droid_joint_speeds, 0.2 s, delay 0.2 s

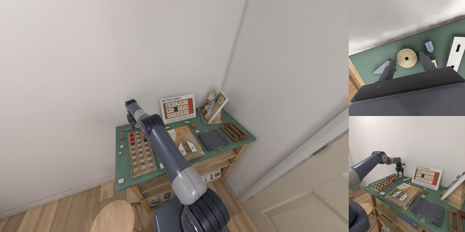R joints -14 79 19 -3 72 15, 765 169 27, 20 0 -98, -1 -100 0, 65. Torso joints 517. Base. Camera 21 125 702, 71 -27 -65, -35 -94 0

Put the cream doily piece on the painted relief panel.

[0.00, 0.01, -0.01, 0.00, 0.00, 0.00, 0.41, 0.000, 0.000, 0.000, 0.00]
